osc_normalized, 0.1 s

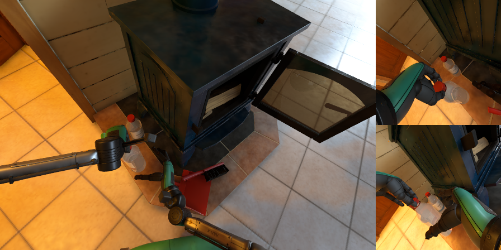R 490 59 365, 51 78 -35, 84 -55 -1, 96, tips 15 -12 123, 21 106 124, 4 106 125, -13 107 122, -28 104 102. L 553 121 405, 0 -2 -100, -97 -23 0, 24, tips 14 -26 124, 21 -63 126, 4 -66 125, -12 -58 122, -28 -60 109. Camera 296 -15 978, 48 -14 -87, -15 -99 8

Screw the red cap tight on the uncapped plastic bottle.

[0.000, 0.000, 0.000, 0.000, 0.000, 0.000, -1.00, 0.000, 0.000, 0.000, 0.000, 0.000, 0.000, 0.000, 0.000, 0.000, 0.000, 0.000, 0.000, 0.000, 0.000, 0.000, -0.014, -0.007, 0.024, 0.013, 0.003, 0.101, 0.81, 0.000, 0.000, 0.000, 0.000, 0.000, 0.000, 0.000, 0.000, 0.000, 0.000, 0.000, 0.000, 0.000, 0.000, 0.000]
